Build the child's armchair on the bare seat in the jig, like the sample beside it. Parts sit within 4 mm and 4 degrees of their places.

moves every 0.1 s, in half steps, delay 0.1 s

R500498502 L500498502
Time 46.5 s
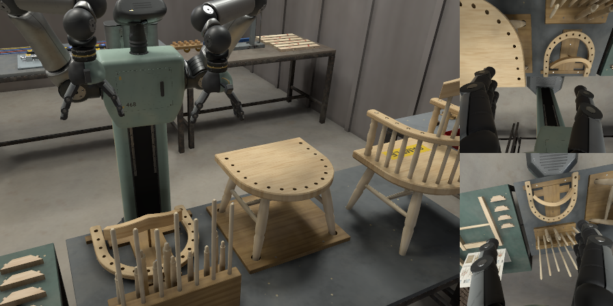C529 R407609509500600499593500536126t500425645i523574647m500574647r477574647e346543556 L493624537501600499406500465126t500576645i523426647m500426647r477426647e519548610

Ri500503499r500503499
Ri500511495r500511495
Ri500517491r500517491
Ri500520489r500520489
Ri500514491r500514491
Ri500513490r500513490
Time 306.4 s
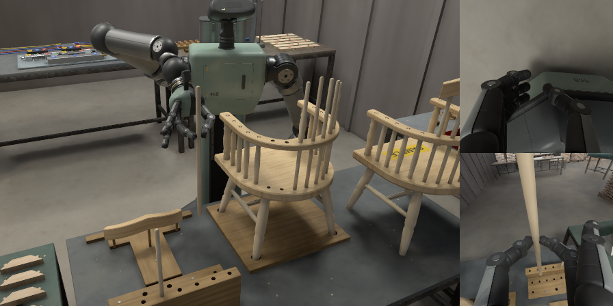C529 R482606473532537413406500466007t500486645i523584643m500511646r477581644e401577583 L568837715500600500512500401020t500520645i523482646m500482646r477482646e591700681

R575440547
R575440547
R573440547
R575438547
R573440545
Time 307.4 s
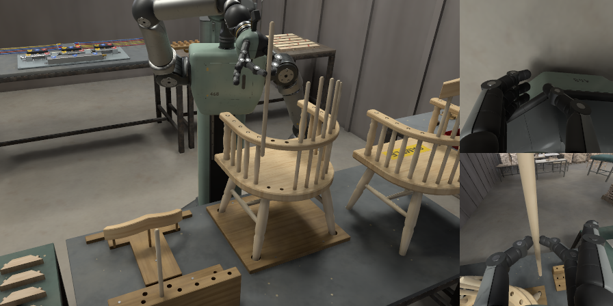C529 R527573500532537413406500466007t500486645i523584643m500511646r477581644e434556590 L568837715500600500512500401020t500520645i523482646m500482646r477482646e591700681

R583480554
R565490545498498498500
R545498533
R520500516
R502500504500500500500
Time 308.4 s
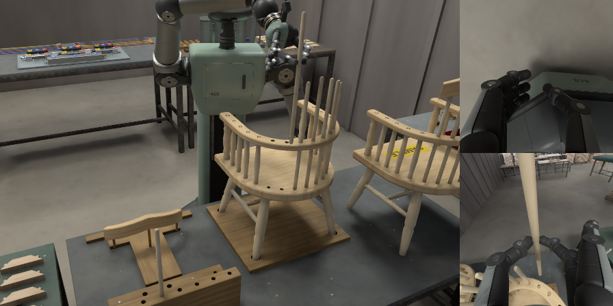C529 R546570512533537413406500465007t500486645i523584643m500511646r477581644e452553595 L568837715500600500512500401020t500520645i523482646m500482646r477482646e591700681

R491500540
R491502542
R493506530
R496508516
R498510506
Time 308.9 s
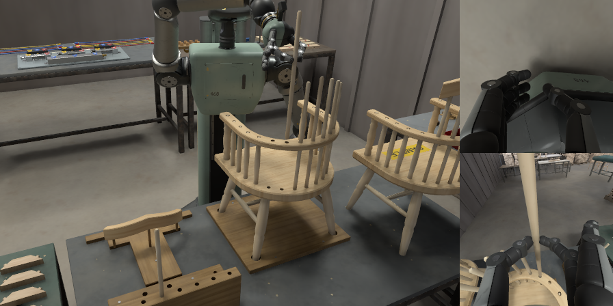C529 R544571521533537413406500465007t500486645i523584643m500511646r477581644e449551597 L568837715500600500512500401020t500520645i523482646m500482646r477482646e591700681

R498512502
R498512502
R496510502
R496506502
hold
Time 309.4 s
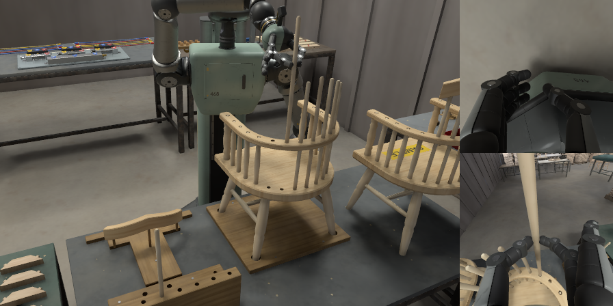C529 R544575521533537413406500465007t500486645i523584643m500511646r477581644e448551597 L568837715500600500512500401020t500520645i523482646m500482646r477482646e591700681

hold
R498498502
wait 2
R496498502
hold
R496498504
hold
R496498502
hold
R498508502
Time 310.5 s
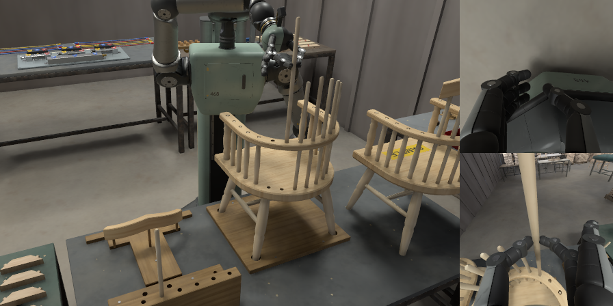C529 R544575521533537413406500465007t500486645i523584643m500511646r477581644e448551596 L568837715500600500512500401020t500520645i523482646m500482646r477482646e591700681

R498522502
R498542502
R498562502500500502500e502510488
R500578500e506514484
R502588502
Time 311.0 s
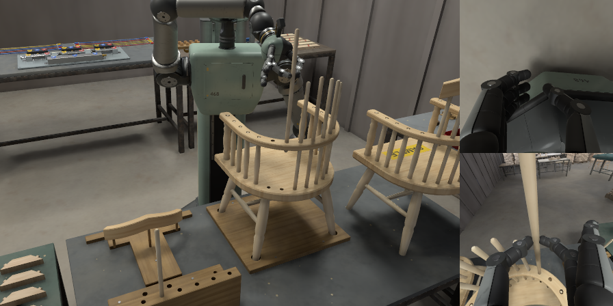C529 R544584521533537413406500465007t500486645i523584643m500511646r477581644e448553594 L568837715500600500512500401020t500520645i523482646m500482646r477482646e591700681

R500592502
R500582502500500502500
R498566502
R498546502
R498526502
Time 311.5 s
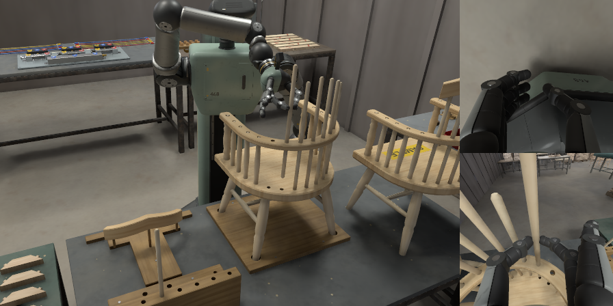C529 R545606520532538413406499465007t500486645i523584643m500511646r477581644e451559588 L568837715500600500512500401020t500520645i523482646m500482646r477482646e591700681

hold
R498500502
hold
hold
R496506504498500500500
R496514504498500498500
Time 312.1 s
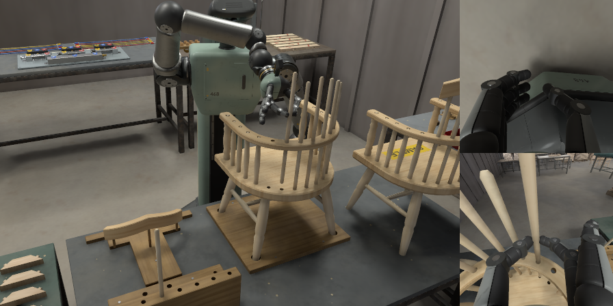C529 R545611520532538413406499465007t500486645i523584643m500511646r477581644e452560586 L568837715500600500512500401020t500520645i523482646m500482646r477482646e591700681

R496518504498500498500
R496520502
R498522502
R498520502
R498510502
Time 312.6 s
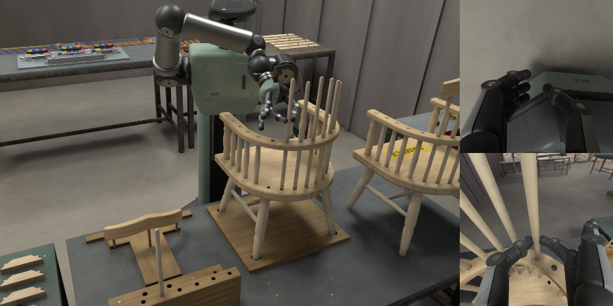C529 R545616521533536413406499465007t500486645i523584643m500511646r477581644e453562585 L568837715500600500512500401020t500520645i523482646m500482646r477482646e591700681

hold
hold
R498506502
R498514502t500506498i500504498m500491497r500499500
R498516502t500502499i500501499m500497499
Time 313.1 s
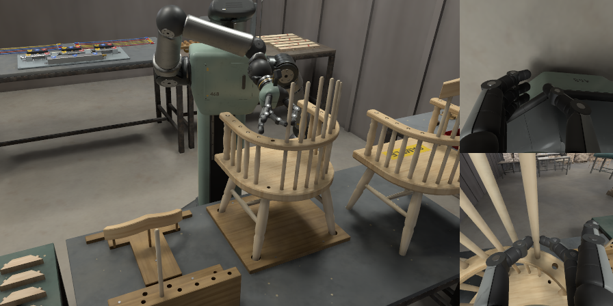C529 R545619521532536413406499465007t500486645i523584643m500511646r477581644e454562584 L568837715500600500512500401020t500520645i523482646m500482646r477482646e591700681

R498512502t500499500i500499500m500501500r500501500
Ri500499501r500501500
Rt500499500i500497502
Rt500499500m500501500
Rt500496500i500502499m500503500r500504498
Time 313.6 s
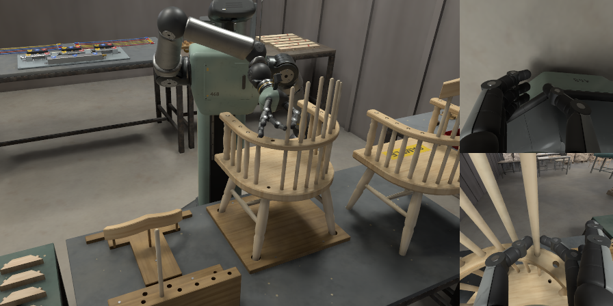C529 R545621521532536413406499465010t500485645i523584643m500513646r477581644e455564583 L568837715500600500512500401020t500520645i523482646m500482646r477482646e591700681

Rt500493500i500509494m500507500r500510494
R496498504t500494500m500506500r500512493
R490496518t500496500i500512492m500504500r500511493
R481492534t500499500i500509493r500510493
R463490541i500513489r500509492e480476518
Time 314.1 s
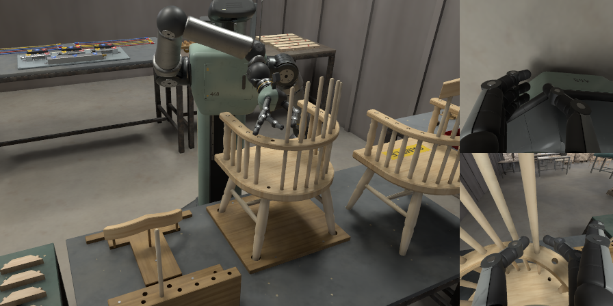C529 R544621523533536413406499465022t500479645i523591639m500519647r477594637e454563584 L568837715500600500512500401020t500520645i523482646m500482646r477482646e591700681

R443490539
R422490512i500510492r500504497
R406494482502502500500r500504496
R401496466i500507494
R403498466i500503497r500503497
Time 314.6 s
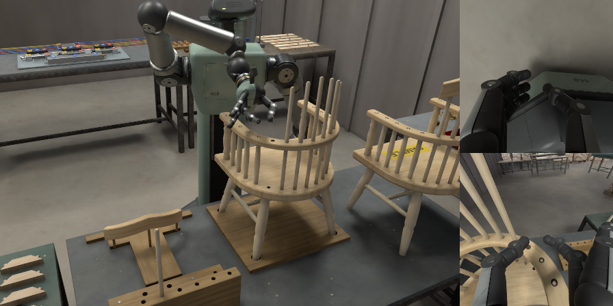C529 R525619526532537413406499465023t500479645i523601631m500519647r477600632e439559586 L568837715500600500512500401020t500520645i523482646m500482646r477482646e591700681

R403502464e392526502
R407510460e396534504
R415518454
R419532446
R425544443500502498500
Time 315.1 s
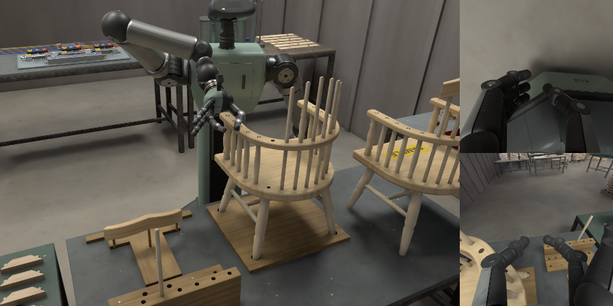C529 R500622514532537413406499465023t500479645i523602629m500519647r477602629e410568585 L568837715500600500512500401020t500520645i523482646m500482646r477482646e591700681

R435550441
R443554441500500500500e448558497
R447558441e456554497
R449560439e462556495
R447562439e468554495
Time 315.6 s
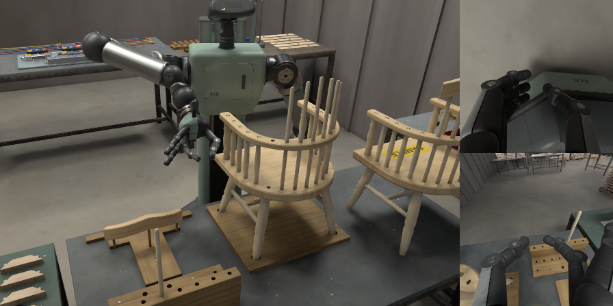C529 R483637496531537413406500466023t500479645i523603629m500519647r477602629e392585584 L568837715500600500512500401020t500520645i523482646m500482646r477482646e591700681

R445562439
R449558441
R449560439
R449558439
R447558441
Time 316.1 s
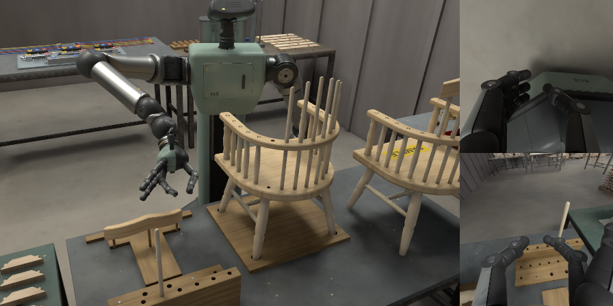C529 R470653480531537412406500466023t500479645i523603629m500519647r477602629e386598582 L568837715500600500512500401020t500520645i523482646m500482646r477482646e591700681

R449558441
R447560439
R453558439
R467558441e533532469
R483556446
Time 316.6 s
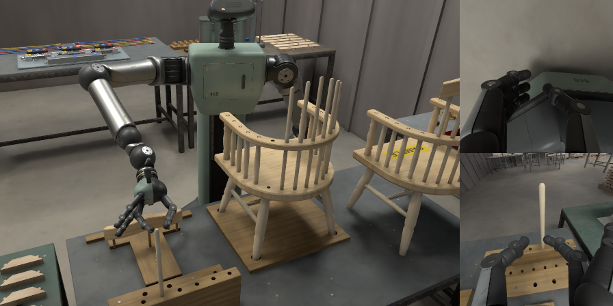C529 R455672461531537412406500466023t500479645i523603629m500519647r477602629e388609577 L568837715500600500512500401020t500520645i523482646m500482646r477482646e591700681

R499542460
R505528474
R504510490500502500500
R502502498
hold
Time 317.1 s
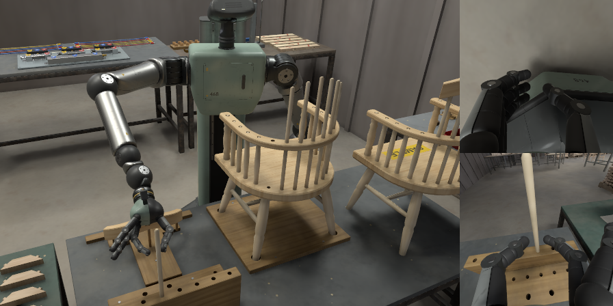C529 R455681452531537412406500467023t500479645i523603629m500519647r477602629e396615571 L568837715500600500512500401020t500520645i523482646m500482646r477482646e591700681

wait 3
R502496502
hold
hold
R502498502
hold
hold
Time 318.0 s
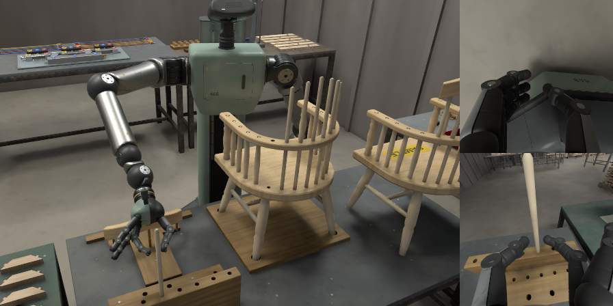C529 R455680452531537412406500467023t500479645i523603629m500519647r477602629e396615571 L568837715500600500512500401020t500520645i523482646m500482646r477482646e591700681

R504498490
R508500476502498500500
R515502468
R515502466t500502500m500498500
R513500470t500503499i500499501m500496499
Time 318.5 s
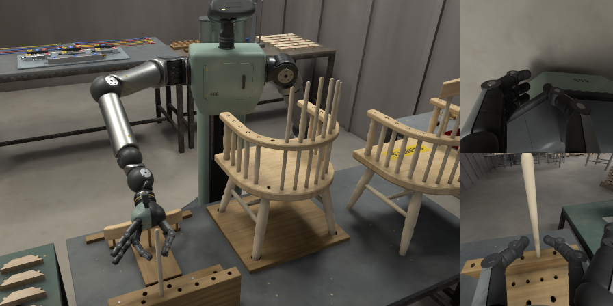C529 R457681447531538413406500466023t500479645i523603629m500519647r477602629e401617568 L568837715500600500512500401020t500520645i523482646m500482646r477482646e591700681

R508498476t500506498i500495504m500491497r500496504
R504498488t500502500i500501500m500498500r500501500
R500496498t500503501i500501499m500497501
R500494502t500503501m500499502
Rm500497501
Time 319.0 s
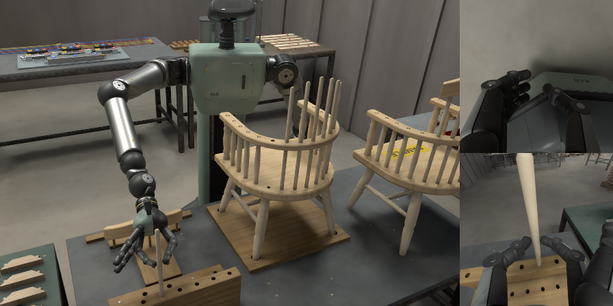C529 R459681442531538413406500466014t500483644i523601630m500514646r477602630e406619566 L568837715500600500512500401020t500520645i523482646m500482646r477482646e591700681

Rt500505500m500495500
Rt500505500m500494500
Rt500501500m500497499
R500494502t500504498i500498502m500492496r500500499
R500474502t500507496i500494505m500487493r500496503
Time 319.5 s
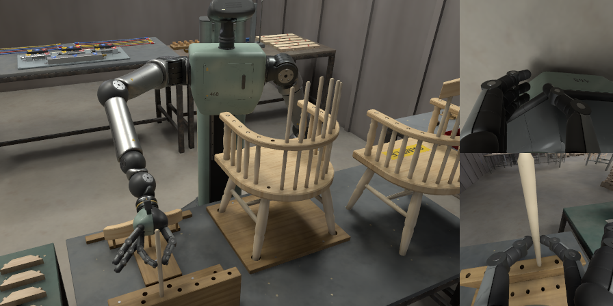C529 R459681442531538413406500466009t500486645i523602629m500512648r477601631e406619566 L568837715500600500512500401020t500520645i523482646m500482646r477482646e591700681

R500450500t500508496m500487494r500493505
R500422502t500509496i500494505m500487494r500494505
R500400502i500494505m500487495r500496503
R500394502i500493505r500498501
R498392504i500493505r500498501
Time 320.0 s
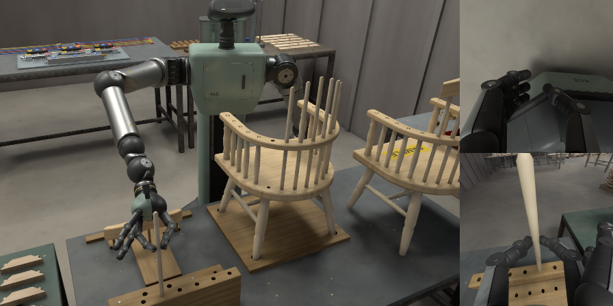C529 R459668442531538413406500466007t500486644i523596634m500511646r477591639e403610568 L568837715500600500512500401020t500520645i523482646m500482646r477482646e591700681

R490402520i500493504r500498501
R483412540i500493504r500496503
R489420556i500493504r500495503e459452541
R501422564i500493504r500496502e465452541
R529428561500502500500t500508497i500494503r500500499e483456532
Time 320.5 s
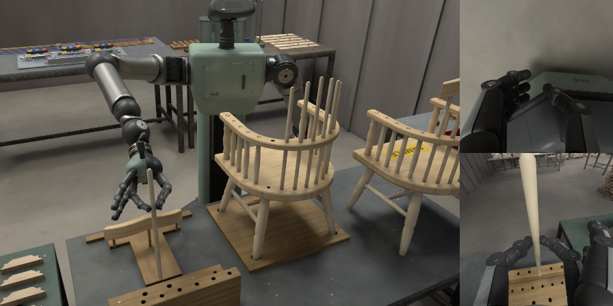C529 R457642448531538413406500466007t500486644i523586641m500511647r477588641e395596576 L568837715500600500512500401020t500520645i523482646m500482646r477482646e591700681

R553432553r500499500e504458518
R565436547i500497501r500497502
R567432549i500497501r500494503
R565434549500502500500
R565432549r500498501
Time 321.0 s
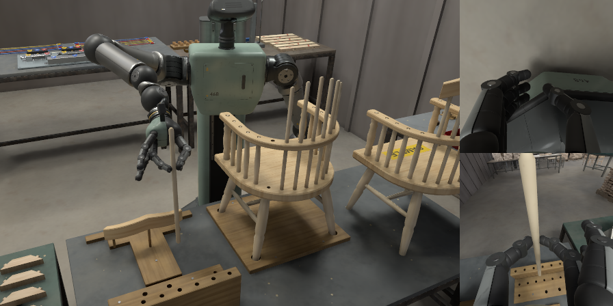C529 R469622464531538413406500467007t500486644i523579645m500511647r477582643e395585582 L568837715500600500512500401020t500520645i523482646m500482646r477482646e591700681

R567434549r500498500
R565434549500502500500
R565432549e546450511
R565432549500502500500
R565432549
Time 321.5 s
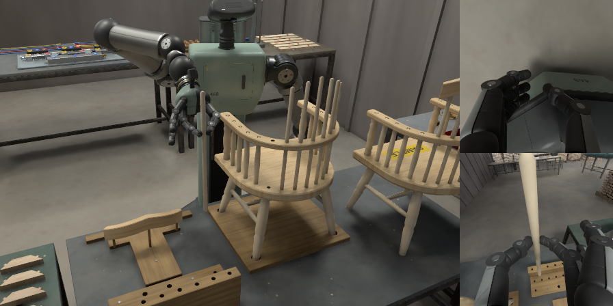C529 R487604477529537412405500468007t500486644i523577645m500511647r477578645e405573584 L568837715500600500512500401020t500520645i523482646m500482646r477482646e591700681

R565432549
R563434547500502500500
R565432549
R563434549500502500500
R565434551
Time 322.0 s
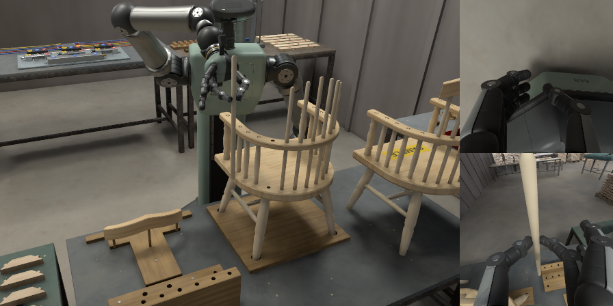C529 R505586491528537412405500470007t500486644i523577645m500511647r477578645e419561588 L568837715500600500512500401020t500520645i523482646m500482646r477482646e591700681

R567436551500502500500
R569444551e571464529
R573458555500502500500
R571474557
R559488545500502500500
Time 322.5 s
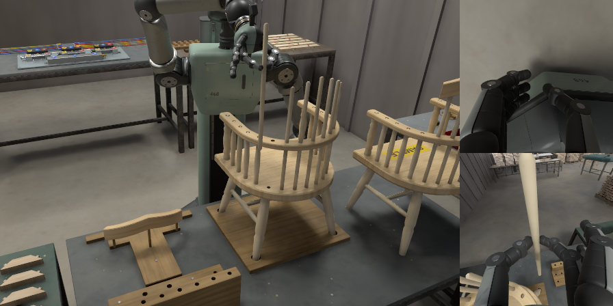C529 R525571505527538411404500471007t500486644i523577645m500511647r477578645e437551596 L568837715500600500512500401020t500520645i523482646m500482646r477482646e591700681

R543496533
R520500518
hold
hold
R496498502
